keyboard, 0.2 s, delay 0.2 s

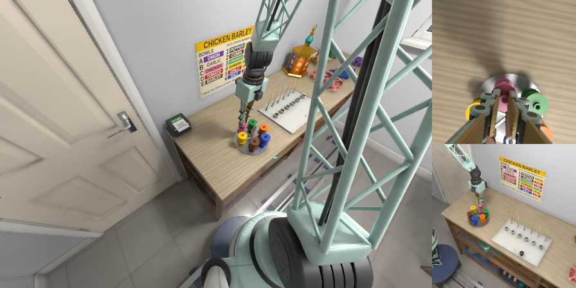R 158 583 584, 0 100 0, 78 0 62, 15. Base. Camera 736, 0 81 58, 100 0 0

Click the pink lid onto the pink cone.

> f8 x8
